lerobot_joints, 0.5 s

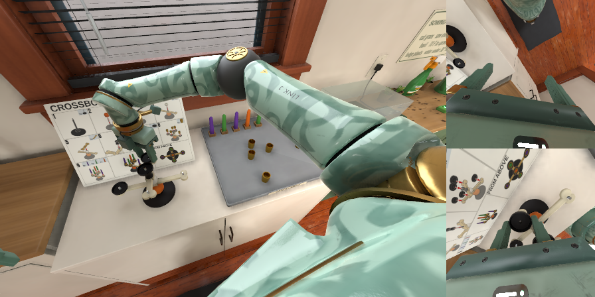R joints 104 10 -107 67 -107 91 -92, 578 -51 139, 0 0 -100, -86 -51 -1, 44. L joints 102 62 -75 136 147 -126 146, 352 240 262, 0 0 -100, -45 89 0, 110. Torso joints 279. Base. Head -37 48. Camera 154 -47 552, 54 -40 -74, -60 -80 0
{"right_j1.pos": 104.0, "right_j2.pos": 9.8, "right_j3.pos": -107.3, "right_j4.pos": 67.3, "right_j5.pos": -106.6, "right_j6.pos": 90.6, "right_j7.pos": -92.0, "right_grip.pos": 40, "left_j1.pos": 101.7, "left_j2.pos": 62.3, "left_j3.pos": -74.9, "left_j4.pos": 136.0, "left_j5.pos": 147.1, "left_j6.pos": -125.8, "left_j7.pos": 146.1, "left_grip.pos": 100, "t1.pos": 278.7, "forward.pos": 0.0, "left.pos": 0.0, "turn_left.pos": 0.0, "pan.pos": -36.6, "tilt.pos": 47.7}

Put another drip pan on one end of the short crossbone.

{"right_j1.pos": 102.5, "right_j2.pos": 9.9, "right_j3.pos": -107.4, "right_j4.pos": 67.4, "right_j5.pos": -107.1, "right_j6.pos": 88.8, "right_j7.pos": -91.1, "right_grip.pos": 36, "left_j1.pos": 101.7, "left_j2.pos": 62.3, "left_j3.pos": -74.8, "left_j4.pos": 136.0, "left_j5.pos": 147.1, "left_j6.pos": -125.8, "left_j7.pos": 146.1, "left_grip.pos": 100, "t1.pos": 278.7, "forward.pos": 0.0, "left.pos": 0.0, "turn_left.pos": 0.0, "pan.pos": -36.5, "tilt.pos": 47.8}
